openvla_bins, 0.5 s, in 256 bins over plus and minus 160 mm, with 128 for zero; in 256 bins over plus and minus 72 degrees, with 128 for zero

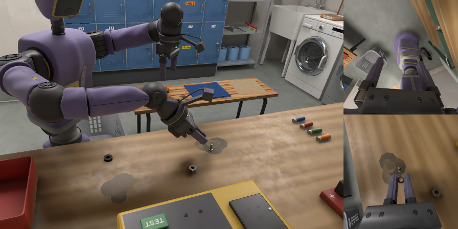R 79 60 672, 68 58 44, 8 54 -84, 12. L -11 -143 832, -7 84 53, -43 46 -78, 68. Camera 452, 6 -85 -53

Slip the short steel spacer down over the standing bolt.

127 127 128 128 128 128 0 128 128 128 128 128 128 255
